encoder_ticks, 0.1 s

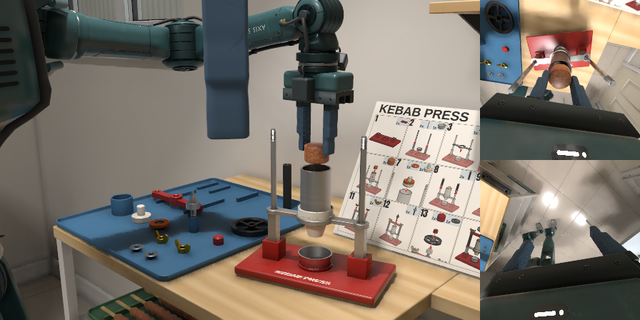R joints -19 122 33 112 -58 88 -145, 378 -325 383, 0 0 -100, 0 -100 0, 110. L joints 80 39 -73 85 -99 100 84, 527 217 234, -1 0 -100, 65 -76 0, 41. Torso joints 478. Base. Camera 376 -652 425, 3 97 -24, 100 -3 -2
1832,3440,2419,3317,1387,3045,404,110,2957,2488,1218,3011,924,3187,3007,41,478,0,0,2048

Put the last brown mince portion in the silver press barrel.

1832,3440,2419,3317,1387,3045,404,110,2951,2490,1215,3019,916,3179,3013,36,478,0,0,2048
